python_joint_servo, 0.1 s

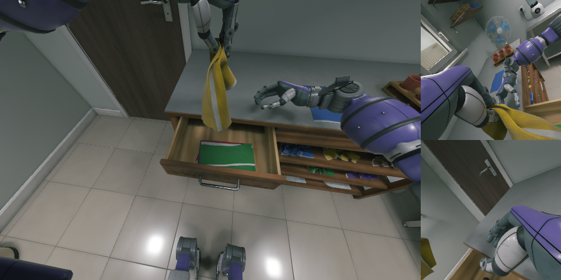R joints 83 45 -55 72 136 -57 -6, 570 -109 905, -40 85 -35, 91 42 0, 29, tips 15 26 124, 21 70 126, 4 69 125, -13 71 122. L joints 123 48 -68 113 97 -58 0, 494 28 1089, 16 -23 -96, -38 88 -28, 0, tips 16 -37 125, 22 -50 126, 3 -47 125, -13 -47 121. Torso joints 358. Base. Head 8 56. Camera 177 10 1225, 55 8 -83, 14 -99 0
right.servo_j([1.451, 0.782, -0.964, 1.254, 2.379, -0.999, -0.100])
right.gripper.move(0.029)
right.move_thumb(0.015, 0.026, 0.124)
right.move_index(0.021, 0.070, 0.126)
right.move_middle(0.004, 0.069, 0.125)
right.move_ring(-0.013, 0.071, 0.122)
left.servo_j([2.152, 0.836, -1.184, 1.970, 1.696, -1.013, 0.007])
left.gripper.move(0.000)
left.move_thumb(0.016, -0.037, 0.125)
left.move_index(0.022, -0.050, 0.126)
left.move_middle(0.003, -0.047, 0.125)
left.move_ring(-0.013, -0.047, 0.121)
torso.move(0.358)
base.move(0.000, 0.000, 0.000)
head.move(0.140, 0.978)

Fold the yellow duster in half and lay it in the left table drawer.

right.servo_j([1.476, 0.746, -0.964, 1.190, 2.386, -1.071, -0.121])
right.gripper.move(0.030)
right.move_thumb(0.015, 0.025, 0.124)
right.move_ring(-0.013, 0.070, 0.122)
left.servo_j([2.120, 0.810, -1.148, 1.902, 1.839, -1.049, -0.209])
left.gripper.move(0.001)
left.move_thumb(0.019, -0.072, 0.108)
left.move_index(0.019, -0.029, 0.116)
left.move_middle(0.005, -0.039, 0.120)
left.move_ring(-0.013, -0.047, 0.122)
head.move(0.139, 0.976)
